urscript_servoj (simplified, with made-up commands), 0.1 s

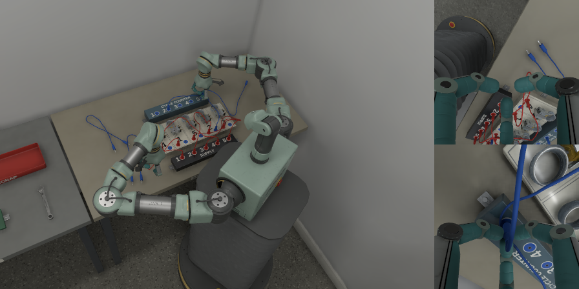R joints 87 55 -93 86 -122 101 95, 530 -380 64, 0 1 -100, 8 100 1, 8, tips 0 -13 131, 11 9 133, -7 4 130. L joints 92 42 -76 127 -124 126 78, 383 167 186, 0 0 -100, 81 58 0, 24, tips 0 20 133, 17 -10 132, -17 -10 133. Torso joints 372. Base. Camera -176 767 1540, 26 -52 -81, -81 -58 11
right: servoj([1.5176, 0.9622, -1.6277, 1.5090, -2.1366, 1.7577, 1.6551])
right: rq_move(241)
right: set_thumb([0.000, -0.013, 0.131])
right: set_index([0.011, 0.009, 0.133])
right: set_middle([-0.007, 0.004, 0.130])
left: servoj([1.6073, 0.7291, -1.3265, 2.2218, -2.1687, 2.1986, 1.3555])
left: rq_move(212)
left: set_thumb([0.000, 0.020, 0.133])
left: set_index([0.017, -0.010, 0.132])
left: set_middle([-0.017, -0.010, 0.133])
set_torso([0.372])
set_base([0.000, 0.000, 0.0000])

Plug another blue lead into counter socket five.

right: servoj([1.5313, 0.9685, -1.6285, 1.5198, -2.1358, 1.7728, 1.6540])
right: rq_move(231)
right: set_thumb([0.000, -0.016, 0.131])
right: set_index([0.014, 0.010, 0.133])
right: set_middle([-0.010, 0.006, 0.130])
left: set_index([0.017, -0.010, 0.133])
left: set_middle([-0.018, -0.010, 0.133])
set_base([0.000, 0.000, -0.0005])
